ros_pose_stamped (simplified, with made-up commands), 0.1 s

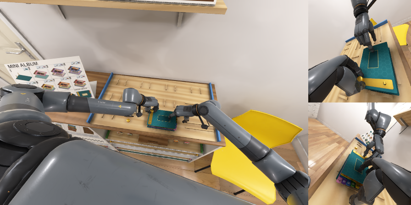R 456 -12 58, 0 15 -99, -1 99 15, 47, tips 17 3 123, 27 90 124, 6 44 75, -13 40 67. L 457 151 68, -1 1 -100, -71 70 1, 12, tips 17 -32 123, 25 -60 124, 6 -61 124, -13 -40 61. Base. Head 19 56. Camera 116 23 704, 53 18 -83, 32 -95 0
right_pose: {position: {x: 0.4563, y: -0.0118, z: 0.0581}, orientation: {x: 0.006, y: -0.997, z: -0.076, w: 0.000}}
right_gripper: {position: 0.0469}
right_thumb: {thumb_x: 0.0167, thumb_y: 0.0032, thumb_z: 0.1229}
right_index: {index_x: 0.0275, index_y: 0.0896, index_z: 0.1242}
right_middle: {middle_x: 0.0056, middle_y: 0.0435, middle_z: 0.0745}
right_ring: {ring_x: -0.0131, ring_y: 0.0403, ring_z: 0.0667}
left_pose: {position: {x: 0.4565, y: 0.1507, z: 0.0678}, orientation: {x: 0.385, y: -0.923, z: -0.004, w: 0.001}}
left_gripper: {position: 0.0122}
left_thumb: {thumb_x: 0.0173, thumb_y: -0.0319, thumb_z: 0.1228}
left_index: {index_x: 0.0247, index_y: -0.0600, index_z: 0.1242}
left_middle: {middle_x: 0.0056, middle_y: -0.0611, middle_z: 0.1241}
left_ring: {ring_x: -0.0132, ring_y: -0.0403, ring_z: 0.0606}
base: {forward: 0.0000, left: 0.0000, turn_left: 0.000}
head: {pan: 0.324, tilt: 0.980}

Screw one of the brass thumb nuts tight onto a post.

right_pose: {position: {x: 0.4562, y: -0.0137, z: 0.0531}, orientation: {x: 0.006, y: -0.998, z: -0.069, w: 0.000}}
right_gripper: {position: 0.0445}
right_thumb: {thumb_x: 0.0170, thumb_y: 0.0036, thumb_z: 0.1223}
right_index: {index_x: 0.0265, index_y: 0.0856, index_z: 0.1251}
right_middle: {middle_x: 0.0056, middle_y: 0.0433, middle_z: 0.0748}
right_ring: {ring_x: -0.0131, ring_y: 0.0406, ring_z: 0.0667}
left_pose: {position: {x: 0.4586, y: 0.1513, z: 0.0689}, orientation: {x: 0.261, y: -0.965, z: -0.002, w: 0.001}}
left_gripper: {position: 0.0001}
left_thumb: {thumb_x: 0.0183, thumb_y: -0.0534, thumb_z: 0.1149}
left_index: {index_x: 0.0237, index_y: -0.0489, index_z: 0.1202}
left_middle: {middle_x: 0.0056, middle_y: -0.0496, middle_z: 0.1191}
left_ring: {ring_x: -0.0132, ring_y: -0.0408, ring_z: 0.0580}
head: {pan: 0.327, tilt: 0.979}
